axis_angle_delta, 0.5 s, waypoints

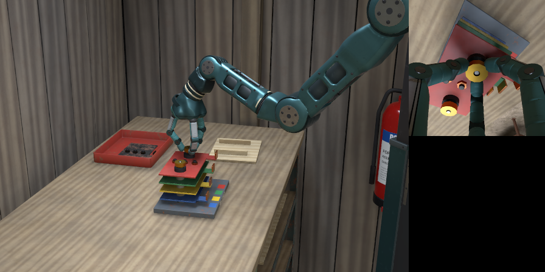R 328 -476 984, 0 0 -100, -75 66 0, 24, tips 0 -21 151, 17 10 151, -18 10 151. Base. Camera 1003 844 1555, -45 -82 -34, -88 48 0

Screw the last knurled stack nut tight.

position: 0.0 0.0 0.0; rotation: -0.02 0.00 1.00 23.1; gripper: 2.6; thumb: 0.0 -0.1 0.0; index: 0.1 0.0 0.0; middle: -0.1 0.0 0.0
base: 0.0 0.0 0.0
